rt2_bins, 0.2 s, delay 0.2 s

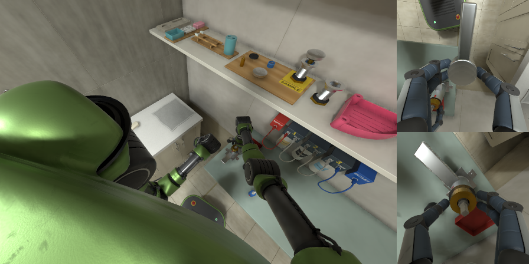R 574 24 123, 6 5 -100, 79 61 8, 50, tips 0 -34 145, 12 33 147, -12 33 146. L 380 194 190, -2 -6 -100, 26 96 -6, 41, tips 0 30 145, 12 -29 146, -12 -27 146. Base. Camera 93 38 976, 45 28 -85, 52 -85 0

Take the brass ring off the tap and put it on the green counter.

0 129 129 128 128 129 45 153 128 128 128 128 128 128 128 128 128 128 128 128 128 128 128 202 128 128 128 128 128 128 128 128 128 128 128 128
